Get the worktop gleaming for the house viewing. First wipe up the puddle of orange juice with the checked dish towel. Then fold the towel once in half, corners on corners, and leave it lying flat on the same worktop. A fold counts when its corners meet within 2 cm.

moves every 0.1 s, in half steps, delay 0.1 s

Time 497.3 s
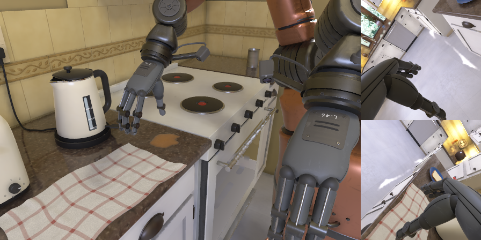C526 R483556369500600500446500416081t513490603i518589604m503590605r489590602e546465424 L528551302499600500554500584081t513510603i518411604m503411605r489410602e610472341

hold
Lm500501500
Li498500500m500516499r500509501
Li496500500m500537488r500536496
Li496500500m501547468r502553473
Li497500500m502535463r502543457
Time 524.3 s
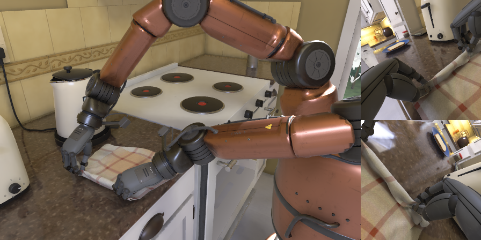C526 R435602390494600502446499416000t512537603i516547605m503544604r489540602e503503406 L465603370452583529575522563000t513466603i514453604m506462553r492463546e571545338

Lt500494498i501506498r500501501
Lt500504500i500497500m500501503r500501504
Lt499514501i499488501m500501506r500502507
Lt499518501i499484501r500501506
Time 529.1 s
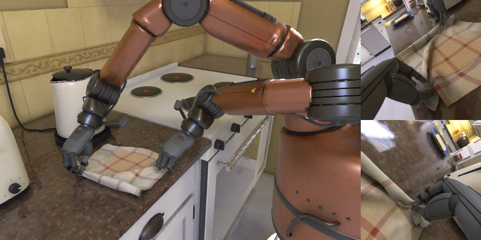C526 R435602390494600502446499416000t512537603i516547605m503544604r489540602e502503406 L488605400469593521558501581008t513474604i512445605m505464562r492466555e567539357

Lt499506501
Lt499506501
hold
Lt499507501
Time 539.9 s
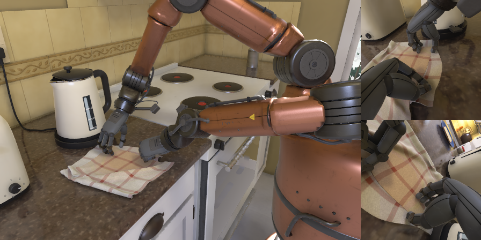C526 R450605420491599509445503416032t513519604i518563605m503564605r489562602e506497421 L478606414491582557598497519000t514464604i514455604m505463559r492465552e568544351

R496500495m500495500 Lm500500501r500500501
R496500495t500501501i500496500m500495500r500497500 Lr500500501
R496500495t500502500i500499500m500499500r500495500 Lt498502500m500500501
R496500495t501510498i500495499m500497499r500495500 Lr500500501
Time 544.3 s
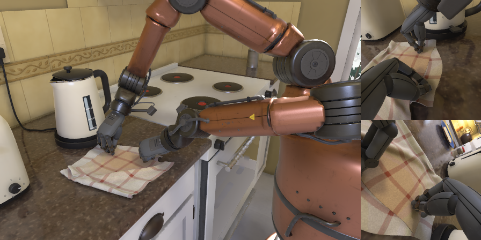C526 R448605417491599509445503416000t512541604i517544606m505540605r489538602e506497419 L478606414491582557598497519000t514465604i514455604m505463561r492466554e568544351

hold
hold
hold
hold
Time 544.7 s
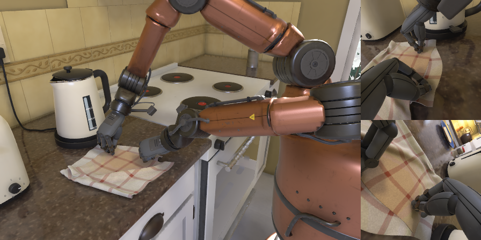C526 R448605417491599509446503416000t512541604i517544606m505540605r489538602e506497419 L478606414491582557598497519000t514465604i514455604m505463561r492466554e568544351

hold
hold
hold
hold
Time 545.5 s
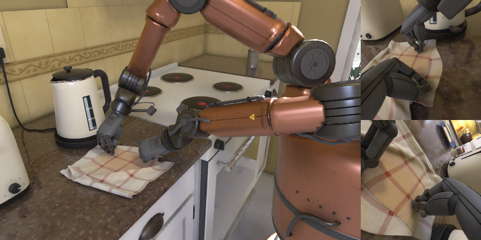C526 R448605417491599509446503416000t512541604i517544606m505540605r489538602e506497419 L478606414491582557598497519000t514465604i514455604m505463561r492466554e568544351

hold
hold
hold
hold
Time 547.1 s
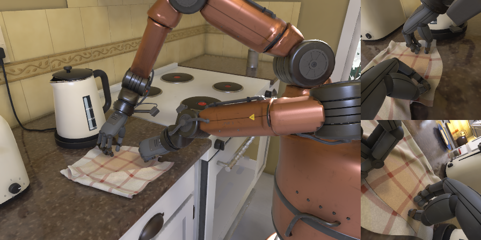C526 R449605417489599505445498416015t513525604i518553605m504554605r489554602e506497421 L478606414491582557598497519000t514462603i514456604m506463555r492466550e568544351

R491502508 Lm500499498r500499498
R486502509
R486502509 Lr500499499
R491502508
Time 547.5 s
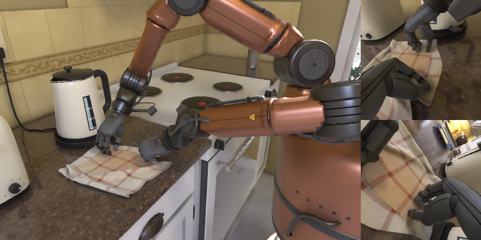C526 R447605419489599505445498416016t513525604i518553605m504554605r489554602e505499421 L478606414491582557598497519000t514462603i514456604m506462553r492465548e568544351

R494502505
Rt499499501
hold
hold
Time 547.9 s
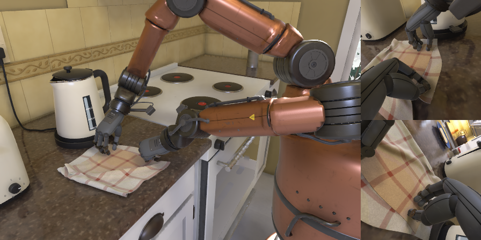C526 R446605419489599505446498416016t513525605i518553605m504554605r489554602e505499421 L478606414491582557598497519000t514462603i514456604m506462553r492464547e568544351

R503502497i500501500 L507508499
R509502495t498499500 L510506497t501487494i503514494m500500502r500501501
R515502490 L516506492t499499499i500503499m500501503r500502505
R518502488 L521506488t499508501i500496501m500501508r500502506
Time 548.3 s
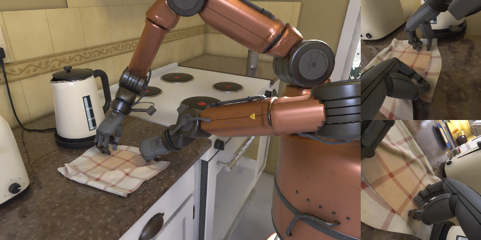C526 R447605419489599505445498416016t511526605i517554605m504554605r489554602e505499421 L479606413491582557598497519000t514462603i514455604m506462554r492465548e568543350

R520502486t501498500 L523506487t498508501i499495501m500501504r500502506
R520502486e505494491 L521506488t499506501i499495501r500500504
R514502489t502499500 L517506489t499505501i499495501m500500502
R509502492 L512506493t499510501i498490501
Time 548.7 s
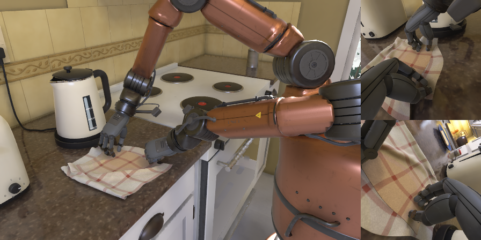C526 R451605416489599505445498416016t511525604i517554605m504554605r489554602e506497420 L482606411491582557598497519000t513469604i514451605m506463559r492467555e569541345

Rt503499500 L508500494499498498500t499524500i498477499
L505490496496494498500t500527499i499473498m500500502
Ri501500501 L503476497496488498500t500518499i499475498
Rt502500500 L504466499493484498500t500503500i500494500
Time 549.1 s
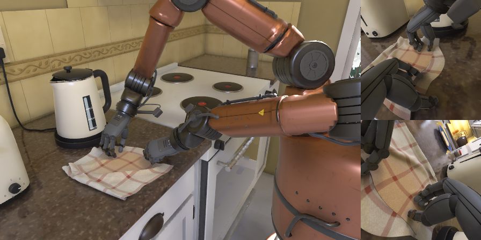C526 R452605416489599505445498416017t512524604i517553605m504554605r489554602e507496420 L484604410490583555597497522035t513493604i512428604m506463562r492466555e569540343

L505468491490480498500t500496500i500505501
Ri500501500 L507478486489476496500i500509501
L508490481488472495500
Ri500502500 L508498478486470493500t500498500
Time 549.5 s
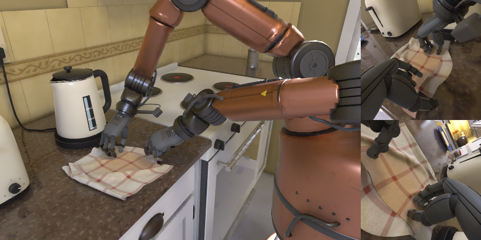C526 R452605416489599505445498416017t513524604i518553605m504554605r489554602e507496420 L485599408484586548593497538033t513491604i512430605m506463562r492466555e569534344

L508502475486468493500
L508502475486468493500
Rt500501501 L508502475486468493500
L508502475486470493500
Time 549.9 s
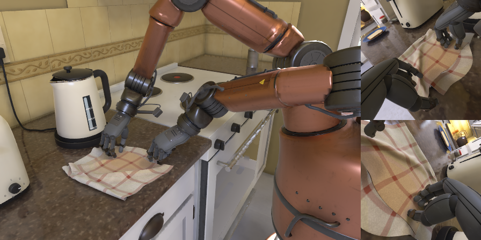C526 R452605416489599505445498416017t513525604i518553605m504554605r489554602e507496420 L486599402478591534581497559030t512490604i512431605m506463562r492466555e569530348

L507502476486470493500
L506502479486472493500
Rt500500499 L504502483491478495500
L504502489495486497500
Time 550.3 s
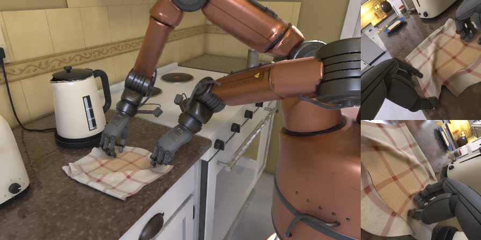C526 R452605416489599505445498416016t513525605i518554605m504554605r489554602e507496420 L488600397477595521567500575030t513490604i512431605m506463562r492466555e568529354

L503502495496492498500
Rt499500500i499501500
L500500500500500500500
hold
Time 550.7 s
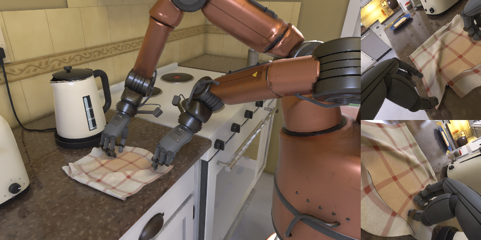C526 R452605416489599505445498416016t513525604i517554605m504554605r489554602e507496420 L488600396477596518563501578030t513490604i512431605m506463562r492466555e568529357

hold
L493504498500504500500
Ri501500501 L488510495499510498500
L484520493499514498500
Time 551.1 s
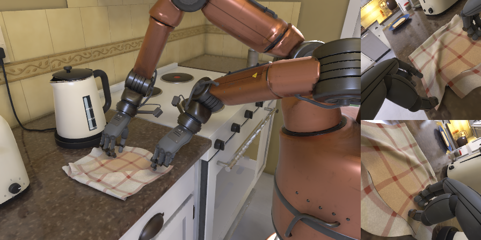C526 R452605416489599505445498416016t512525604i517554605m504554605r489554602e507496420 L487601395477596518564501576030t513490604i512431605m506463562r492466555e568530356

L484528493499514498500
Rt501500500 L491526495499510498500
L497518500
L500510500
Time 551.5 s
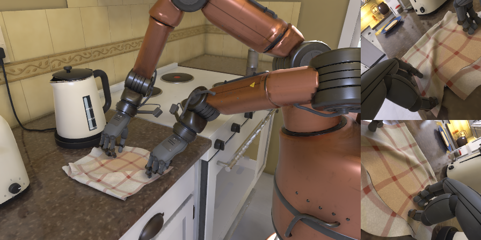C526 R452605416489599505445498416016t512525604i518553606m504554605r489554602e507496420 L485605394480596519571501571031t513490604i512431605m506463562r492466555e567533356

Ri500501500 Li501501501
L500510500t500490500i501510500m500500499r500500499
Ri500501499 L497510500t501480498i502520497m500500497r500500497
L497510500t502473494i503527493
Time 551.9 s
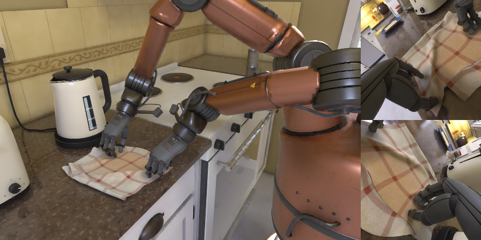C526 R452605416489599505445498416016t513525604i518553606m504554605r489554602e507496420 L484605394480596519571501571025t513487604i513436605m506463562r492466555e567533356

Lt501475493i503522493m500500497
Rt500499500 L497506497t499487496i501510497m500500497r500500498
L497502497t499495500i500503501r500500498
Lt498499501i499499502m499500500r500500499
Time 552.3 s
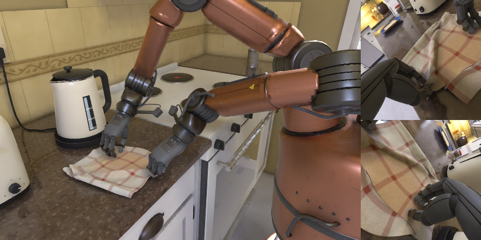C526 R452605416489599505445498416016t513525604i518554605m504554605r489554602e507496420 L484606393480596519571501571000t515468601i515455601m506463558r492466552e567534356

L497504497t497510504i497488504m500500505r500500504
Rt500499501i500500501 Lt497512504i497486504m500500505
L497506497t497507502i498492502
L499508498t498505501i499496501
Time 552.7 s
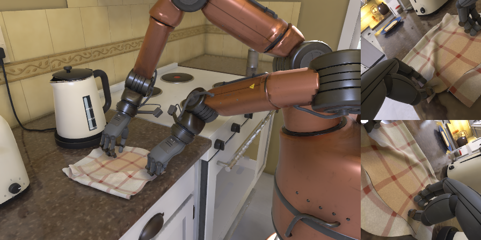C526 R452605416489599505445498416016t512525604i518554605m504554605r489554602e507496420 L483605393480596519571501571005t514473604i513447605m505464562r492466555e567534356

L499510498t498501501i500500501
L499510498t499490498i501508498m500500499r500500499
L499510498t501481494i503517494m500500497r500500497
Rt500499500 L497510497t502474489i505523489
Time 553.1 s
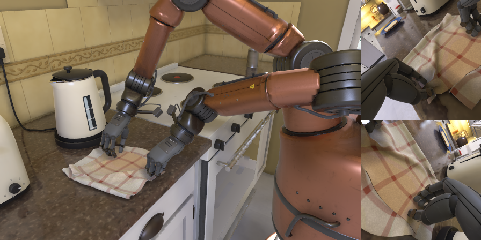C526 R452605416489599505445498416016t512525605i518554606m504554605r489554602e507496420 L483605392480596519571501571005t514473604i513449605m505463562r492466555e567534356

Lt501481491m500500497
L497506497i503516492m500500497r500500498
L497506497r500500498
Lt501481491i503517491m500500497r500500498
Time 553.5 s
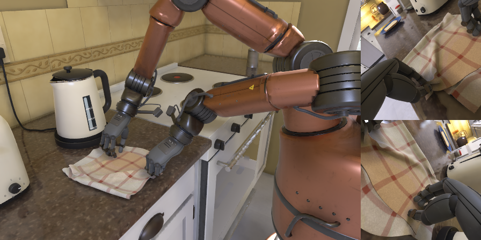C526 R452605416489599505445498416016t512525605i518553606m504554605r489554602e507496420 L482606392480596519571501571000t515466603i514454603m506463558r492466552e567534356

Li503518491r500500498
Lm500500498r500500498
Ri501501500 Lm500500498r500499498
Lm500500498r500499498
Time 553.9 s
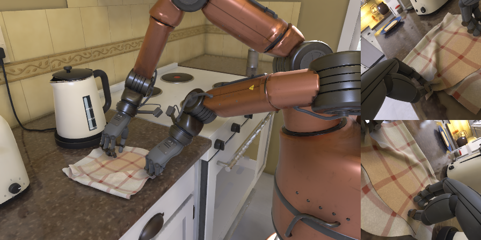C526 R452605416489599505445498416016t512525605i518553606m504554605r489554602e507496420 L482606392480596519571501571000t515466603i514454603m506463555r492466549e567534356

Lm500499498
Ri500501500 Lr500499499
Rt501499500
hold
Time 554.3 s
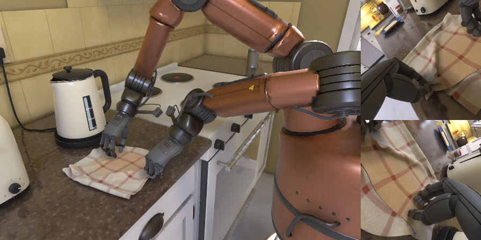C526 R452605416489599505445498416016t512525605i518554605m504554605r489554602e507496420 L482606392480596519571501571000t515466603i514454603m506462553r492465547e567534356

L500500500
L501494502
L503480503
Rt500499500i499501500 L503470503t501481491
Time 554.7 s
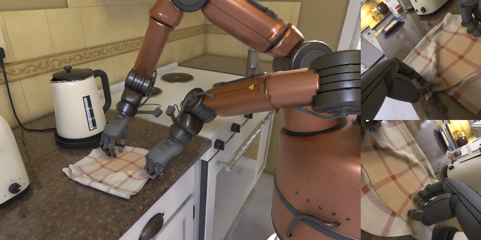C526 R452605416489599505446498416016t513525604i518554605m504554605r489554602e507496420 L482605392480596519571500571000t514466603i514454603m506462553r492464547e567534356

L503474503
L503482503e502494493
hold
hold
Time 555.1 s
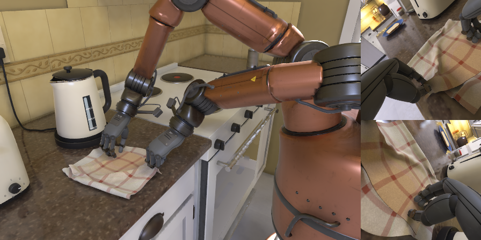C526 R452605416489599505446498416016t513525604i517554605m504554605r489554602e507496420 L483600392480596519571501571000t514466603i514454603m506462553r492464547e568531355

hold
hold
Ri501500500 L498500504504500505500
L493500511509500511500
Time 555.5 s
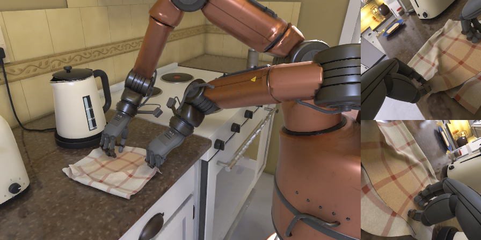C526 R452605416489599505446498416016t513525604i517554605m504554605r489554602e507496420 L483600393480596519571501571000t514466603i514454603m506462553r492464547e568531355

L488502517516500516500
L485506523521500519500
L485510525522500521500
Ri500500501 L488514523518500519500
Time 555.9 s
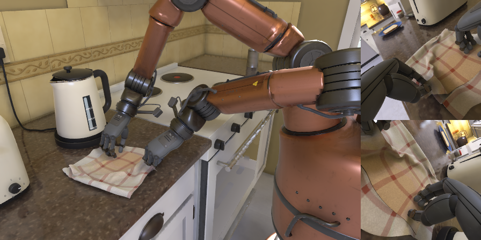C526 R452605416489599505445498416016t513525604i518554605m504554605r489554602e507496420 L480601397468590531571501571000t514466603i514454603m506462553r492464547e568532353

L491520515510500512500
L495524507
L498522504501500502500
L500516503
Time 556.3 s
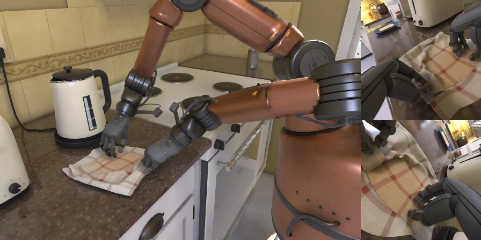C526 R452605415489599505445498416016t513525604i518553606m504554605r489554602e507496420 L478605400462585537571501571000t514466603i514454603m506462553r492464547e567537353

R498502501i500501500 L500510503
R495502504
R489502506
R485502510t500500501
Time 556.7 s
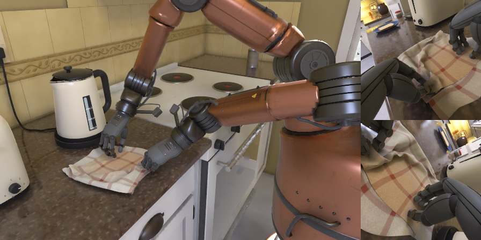C526 R452605416489599505446498416016t513524604i518553606m504554605r489554602e506496420 L478606400461585537570501571000t515466603i514454603m506462553r492464547e567538354

R482502512
R483502511
R488502507t499500500
Lt501481491
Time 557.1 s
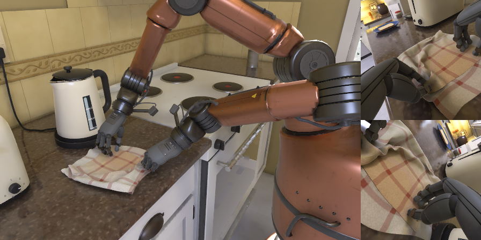C526 R448605418489599505446498416016t514526605i518554606m504554605r489554602e505498420 L478606400461585537570501571000t515466603i514454603m506462553r492464547e567538354

hold
hold
R497502503 L500508500
R494502505t498499499i499501499 L500510500
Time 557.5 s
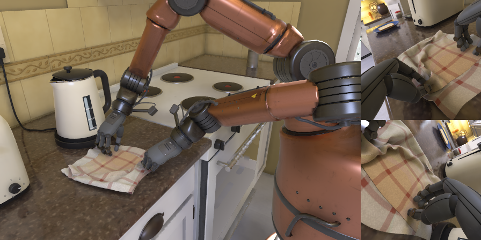C526 R448605418489599505446498416015t514526605i518554606m504554605r489554602e505498420 L478606400461585537570501571000t515466603i514454603m506462553r492464547e567538354

R489502506t497498499
R488502507 L501510502
R488500507i500500501
R488500507t500503499i501500500m500499499r500495500
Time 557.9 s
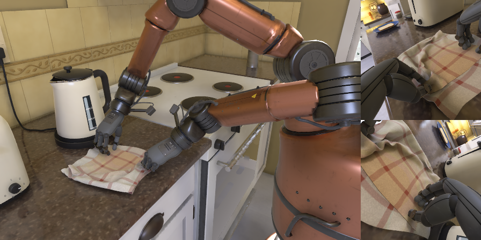C526 R447605419489599505446498416017t512525604i517554605m504554605r489554602e505500420 L478606400461584537570501571000t515466603i514454603m506462553r492464547e567538354

Rt502509498i500496499m500497499
Rt502515496i500493498m500495498
hold
Rt500493502i500503501m499503501r500505500
